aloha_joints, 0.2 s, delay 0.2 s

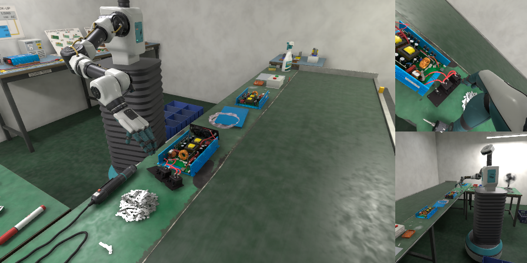R joints 5 72 69 80 -49 -13, 413 -692 128, 0 0 -100, 98 -18 0, 96, tips 15 -12 123, 21 102 126, 4 106 125, -13 106 121, -27 103 103. Torso joints 330. Base. Camera 785 -1300 556, -23 85 -48, 96 26 0
[0.079, 1.255, 1.199, 1.401, -0.850, -0.231, 1.00, 0.015, -0.012, 0.123, 0.021, 0.102, 0.126, 0.004, 0.106, 0.125, -0.013, 0.106, 0.121, -0.027, 0.103, 0.103, 0.330, 0.000, 0.000, 0.000]

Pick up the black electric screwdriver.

[0.071, 1.260, 1.211, 1.397, -0.847, -0.218, 1.00, 0.015, -0.012, 0.123, 0.021, 0.106, 0.124, 0.004, 0.106, 0.125, -0.013, 0.107, 0.121, -0.028, 0.105, 0.103, 0.330, -0.032, -0.056, -0.009]
